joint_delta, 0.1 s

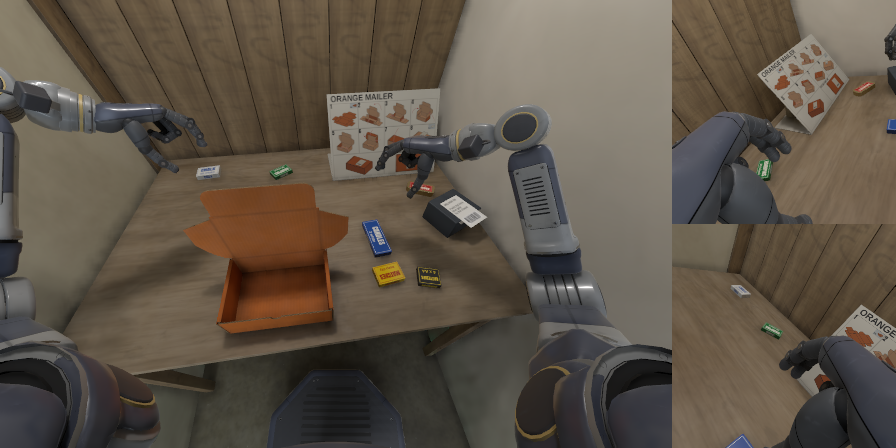R joints 43 63 -43 91 81 -84 -7, 534 -141 238, 1 36 -93, 72 64 26, 83, tips 15 -3 125, 24 96 125, 6 96 125, -10 40 66, -22 39 60. L joints 62 80 -46 71 106 -88 -19, 530 318 307, 3 -43 -90, -80 53 -28, 62, tips 15 -8 124, 24 -85 126, 6 -85 126, -10 -40 66, -21 -39 59. Torso joints 498. Base. Head 0 50. Camera 111 0 575, 64 0 -77, 0 -100 0

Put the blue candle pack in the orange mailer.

R475507473425559471309501t500500500i500500500m500500500r500500500l501500499 L500500500500500500500499t500500500i500500500m500500500r500500500l500499499 B500500500
